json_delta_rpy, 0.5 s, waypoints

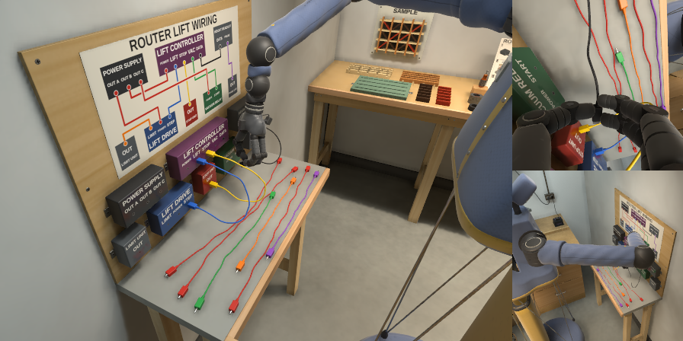R 739 -148 147, 6 22 -97, -88 47 5, 5, tips 0 -15 159, 15 9 164, -15 15 161. Base. Camera 335 681 768, 33 -74 -58, -91 -40 0

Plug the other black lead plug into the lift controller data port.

{"arm": {"position": {"x": 13.1, "y": -0.7, "z": 42.3}, "rotation": {"roll": 0.6, "pitch": 0.5, "yaw": -33.8}, "grip": 0.00, "thumb": {"thumb_x": 0.0, "thumb_y": 24.9, "thumb_z": -19.3}, "index": {"index_x": 0.0, "index_y": -26.0, "index_z": -19.5}, "middle": {"middle_x": 0.0, "middle_y": -23.2, "middle_z": -14.8}}}
